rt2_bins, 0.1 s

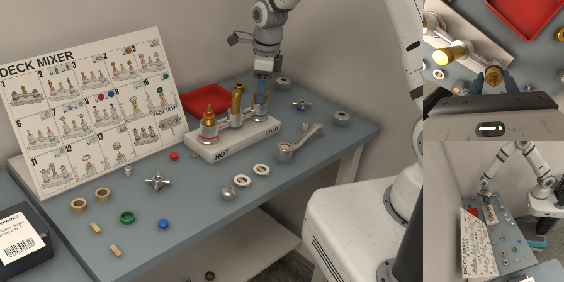R 585 124 104, -1 0 -100, 90 -43 -1, 44. Camera -453 610 725, 78 -27 -57, -29 -95 4

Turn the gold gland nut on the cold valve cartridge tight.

0 128 128 128 128 127 171 154
